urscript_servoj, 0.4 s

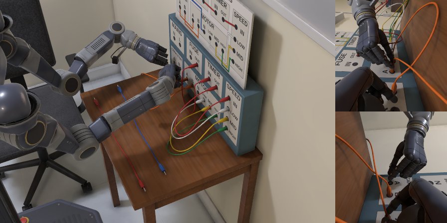R joints -34 41 27 60 38 -47 -111, 667 102 74, 76 18 -62, -1 96 27, 1, tips 17 36 124, 16 58 126, 7 45 62, -10 43 56, -22 42 51. L joints 8 39 22 62 54 -80 -129, 666 222 75, 77 -16 -62, -1 96 -27, 2, tips 14 -34 123, 18 -57 127, 6 -44 71, -10 -41 63, -21 -40 56. Torso joints 527. Base. Camera 137 -1064 1120, 27 67 -69, 91 -41 -3
servoj([-0.5996, 0.7119, 0.4741, 1.0459, 0.6568, -0.8177, -1.9388]) # right
rq_move(253) # right
set_thumb([0.017, 0.036, 0.124]) # right
set_index([0.016, 0.058, 0.126]) # right
set_middle([0.007, 0.045, 0.062]) # right
set_ring([-0.010, 0.043, 0.056]) # right
set_little([-0.022, 0.042, 0.051]) # right
servoj([0.1344, 0.6810, 0.3913, 1.0823, 0.9475, -1.3983, -2.2514]) # left
rq_move(251) # left
set_thumb([0.014, -0.034, 0.123]) # left
set_index([0.018, -0.057, 0.127]) # left
set_middle([0.006, -0.044, 0.071]) # left
set_ring([-0.010, -0.041, 0.063]) # left
set_little([-0.021, -0.040, 0.056]) # left
set_torso([0.527])
set_base([0.000, 0.000, 0.0000])

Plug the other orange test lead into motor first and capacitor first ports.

servoj([-0.7062, 0.6046, 0.5008, 1.3339, 0.5225, -0.9111, -1.7434]) # right
rq_move(229) # right
set_thumb([0.016, 0.029, 0.124]) # right
set_index([0.015, 0.065, 0.125]) # right
set_middle([0.007, 0.042, 0.066]) # right
set_ring([-0.010, 0.040, 0.059]) # right
set_little([-0.022, 0.042, 0.054]) # right
servoj([0.1073, 0.5841, 0.4004, 1.3534, 0.9138, -1.4429, -2.0553]) # left
rq_move(214) # left
set_thumb([0.014, -0.026, 0.124]) # left
set_index([0.015, -0.067, 0.126]) # left
set_middle([0.006, -0.044, 0.074]) # left
set_ring([-0.010, -0.040, 0.066]) # left
set_little([-0.021, -0.040, 0.058]) # left
set_base([0.000, 0.000, -0.0002])
